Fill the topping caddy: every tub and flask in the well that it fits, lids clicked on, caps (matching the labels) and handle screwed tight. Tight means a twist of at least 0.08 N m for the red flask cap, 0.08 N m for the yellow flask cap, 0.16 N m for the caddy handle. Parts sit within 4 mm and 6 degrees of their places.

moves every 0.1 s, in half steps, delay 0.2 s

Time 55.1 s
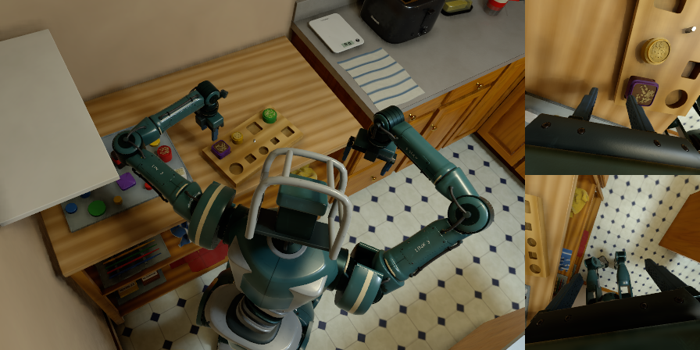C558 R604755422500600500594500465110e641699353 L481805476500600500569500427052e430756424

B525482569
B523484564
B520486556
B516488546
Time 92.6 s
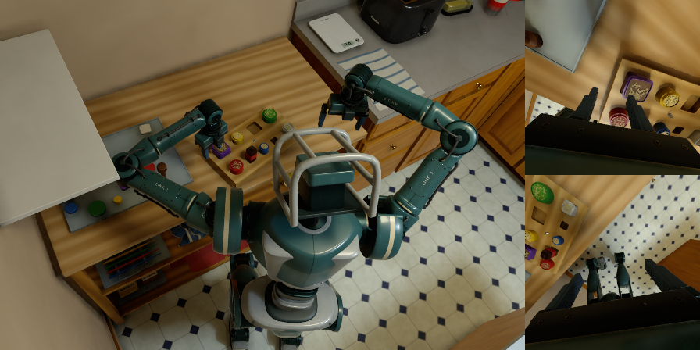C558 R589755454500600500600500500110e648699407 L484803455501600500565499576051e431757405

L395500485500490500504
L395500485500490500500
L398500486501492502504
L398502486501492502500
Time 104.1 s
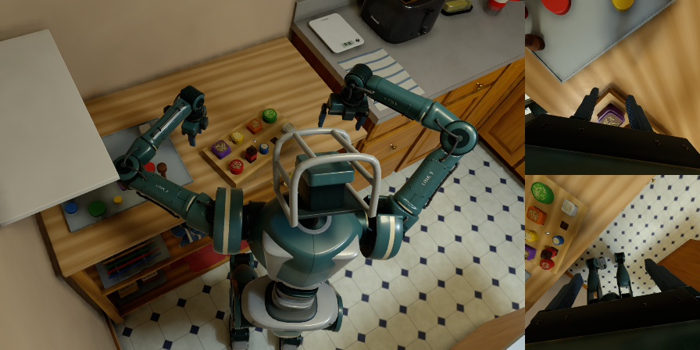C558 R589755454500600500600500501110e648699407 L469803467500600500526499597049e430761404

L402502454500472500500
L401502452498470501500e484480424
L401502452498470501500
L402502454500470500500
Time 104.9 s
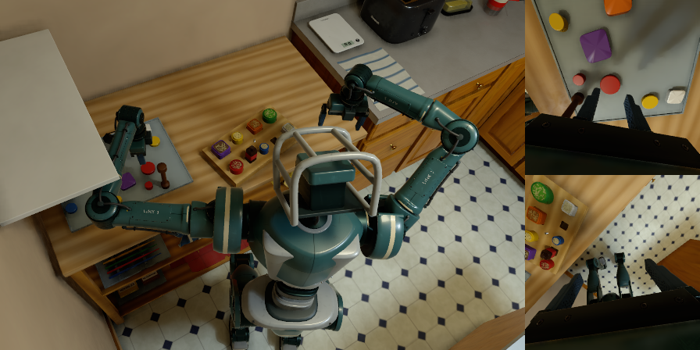C558 R589755454500600500600500500110e648698408 L426804445501600500481500598044e422755371

L401500452498470501500
L403500451500472500500e501500477
L404500452500472500500
L408500455500474500500
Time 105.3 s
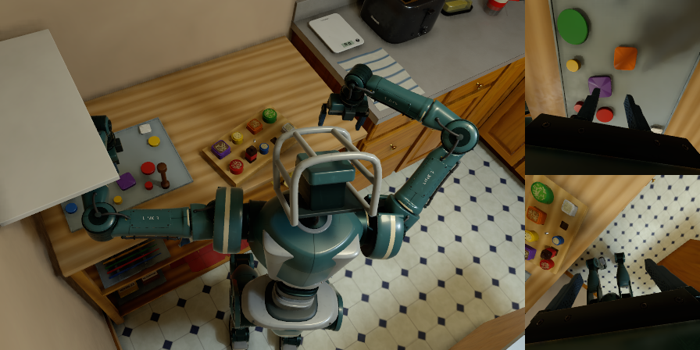C558 R589755454500600500600500500110e648698408 L407804436500600500462500592044e423753362

L423500463499482503500
L445500473499492503500
L471500486
hold
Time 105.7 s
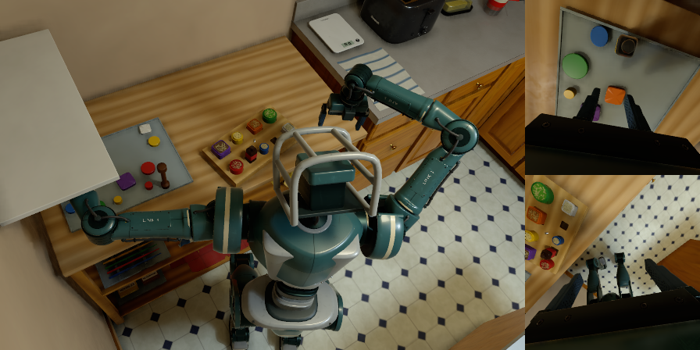C558 R589755454500600500600500500110e648698408 L384803424500600500443500582044e423753360

hold
hold
L482504488500500500497
L465508473
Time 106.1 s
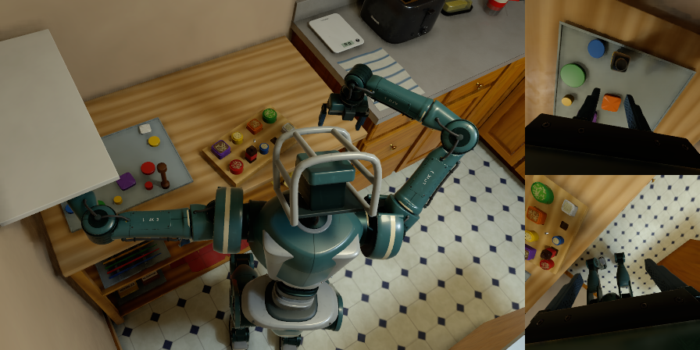C558 R589755454500600500600500500110e648698408 L381803423500600500442500582044e423753361

L457514469
L459524472
L467536477
L476544483
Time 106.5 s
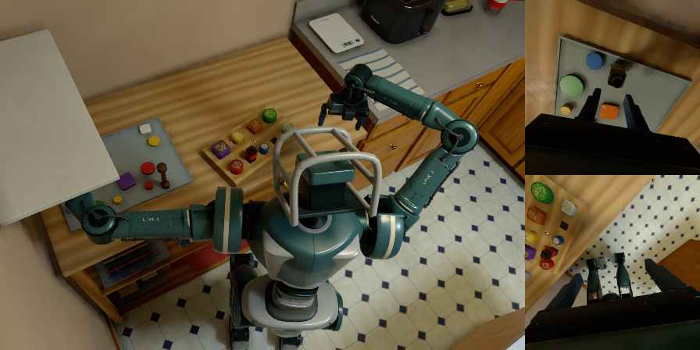C558 R589755454500600500600500500110e648698408 L374805418500600500442500582041e423753361

L486544490
L496540498
L500524500
hold
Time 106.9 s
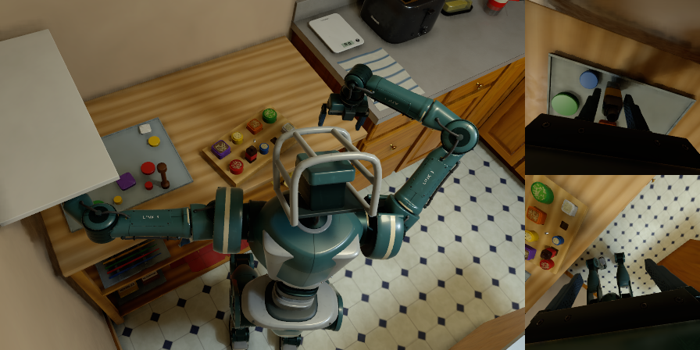C558 R589755454500600500600500500110e648698408 L369814414500600500442500582041e423754362

hold
L500498500501500502460
hold
hold
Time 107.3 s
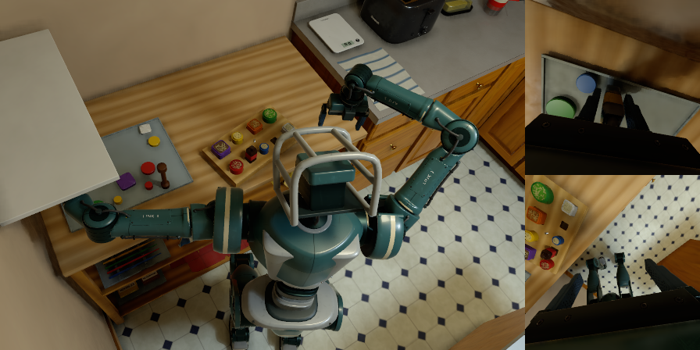C558 R589755454500600500600500500110e648698408 L369817414500600500442500582041e423754362

hold
hold
hold
hold
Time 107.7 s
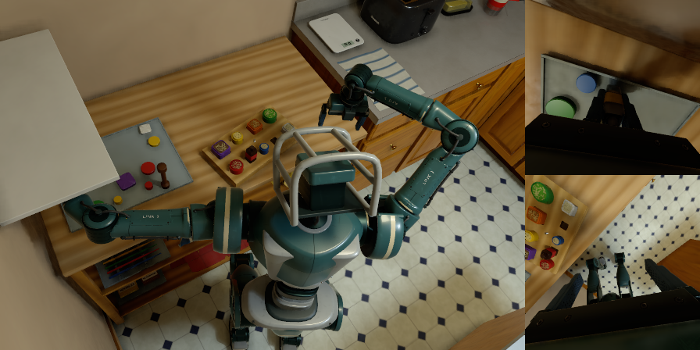C558 R589755454500600500600500500110e648698408 L369817414499600500443499582027e423754362

hold
L516478506
L536456514500502500500
L564458526499510498500
L587470537499520498500e502502479
L597484542500524500500
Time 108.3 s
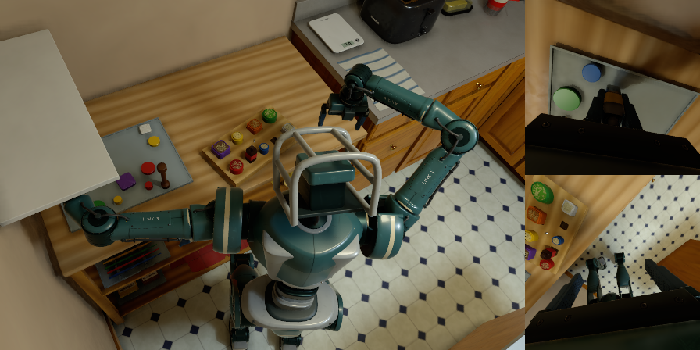C558 R589755454500600500600500500110e648698408 L374811416499600500444499583027e423753359

L602490541500524500500
L605492542499526498500
L603494543501526497500
L603494543501526497500
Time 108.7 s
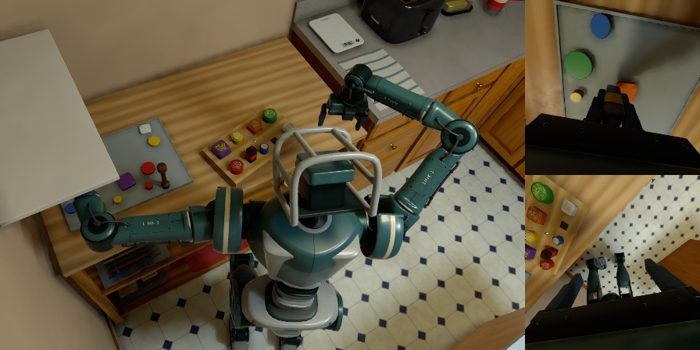C558 R589755454500600500600500500110e648698408 L396808426499600500459499591027e424753355

L603494543499524498500
L602494541500524500500
L602494541500526500500
L602494541499526498500
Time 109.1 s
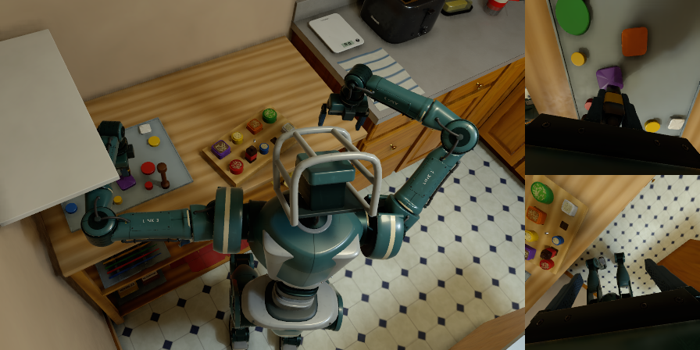C558 R589755454500600500600500500110e648698408 L418806435499600500478500597027e423753359

L601494544499524498500
L600494543499524498500
L602492541502526499500
L602492541502526499500
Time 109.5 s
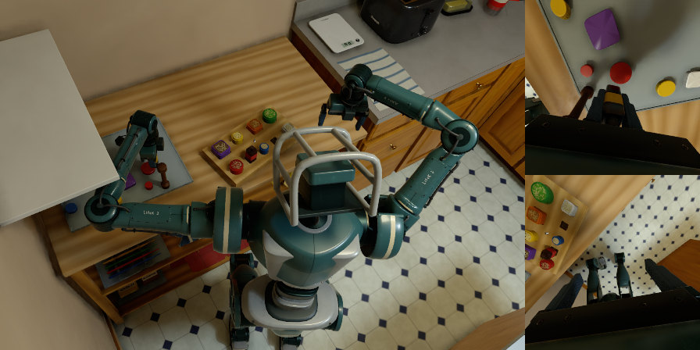C558 R589755454500600500600500500110e648698408 L441805445499600500497500600027e422755370

L600494543500524500500
L600494543500524500500e521508590
L600494543500524500500e528504590
L599494541500526500500e538512590
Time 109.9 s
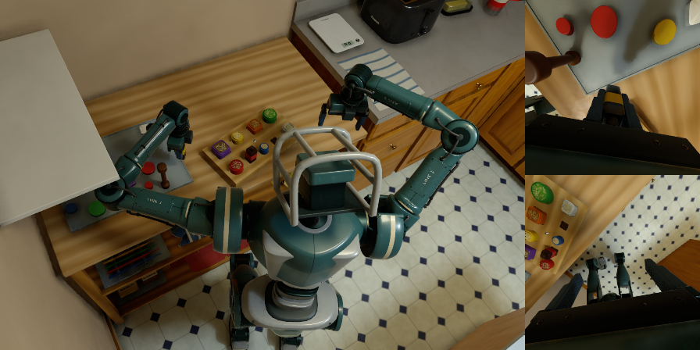C558 R589755454500600500600500500110e648698408 L463804454499600500516500599027e425759388

L599496541499526498500e546514590
L602500541501524497500e549504585
L600498543502524499500e558504584
L599488541502524499500
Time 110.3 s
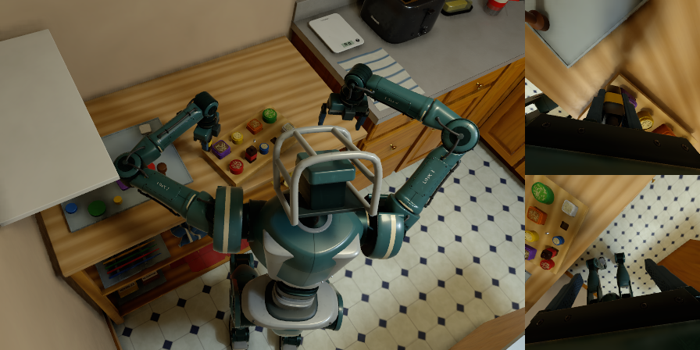C558 R589755454500600500600500500110e648698408 L485803464500600499535501594027e433761408

L598484539500524500500
L598486536500524500500
L602490534502524499500
L605492532502524499500
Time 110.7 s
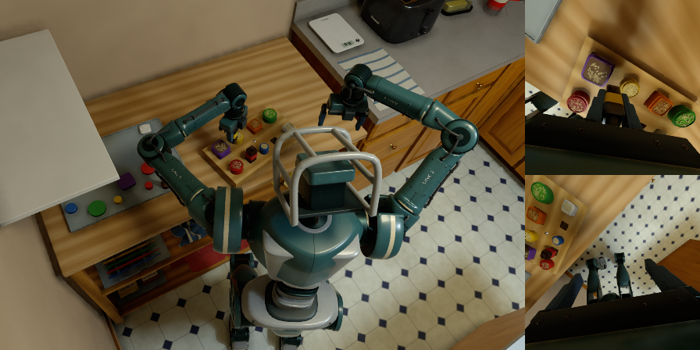C558 R589755454500600500600500500110e648698408 L507800473499600499552501586027e447762426

L605494529502526499500e586490550
L604498523500524500500e585488541
L599504519502520499500e586490536
L575518514502512499500
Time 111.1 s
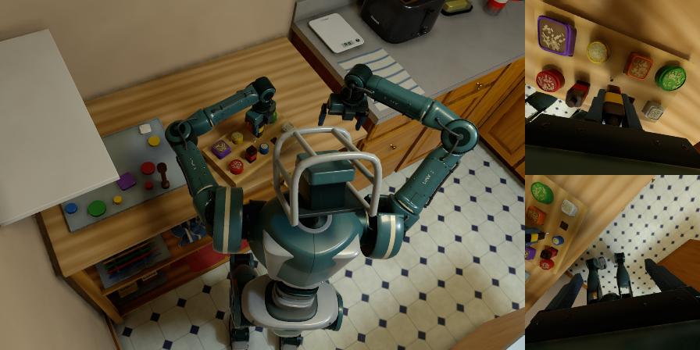C558 R589755454500600500600500500110e648698408 L530799480500600500567501574027e466760439

L548526510
L521520505
hold
L500500500
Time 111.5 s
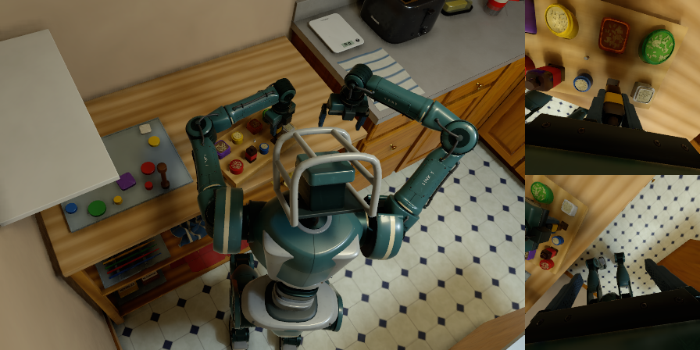C558 R589755454500600500600500500110e648699408 L545803482500600500572500569027e480760445

hold
L500502500
L499514498
L499526498
L499532498
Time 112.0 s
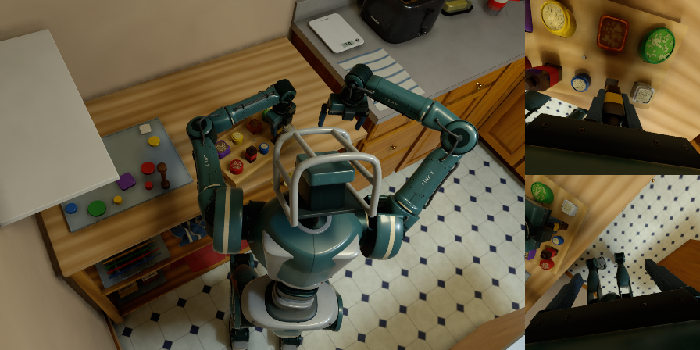C558 R589755454500600500600500500110e648699408 L545804482500600500572500569027e481761445

L499534498
L500532500
L500528500
L500522500
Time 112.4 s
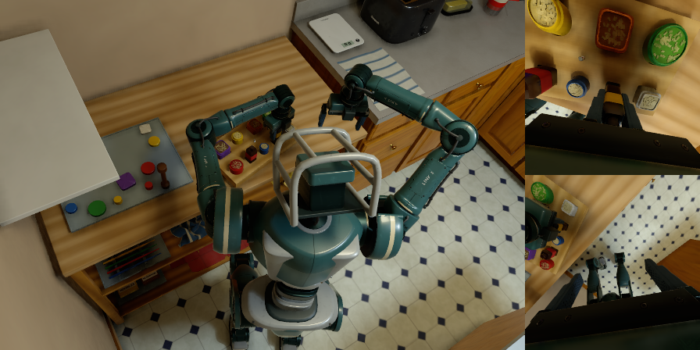C558 R589755454500600500600500500110e648699408 L545810482500600500572500569027e480765444

L500514500
L500506500
hold
hold
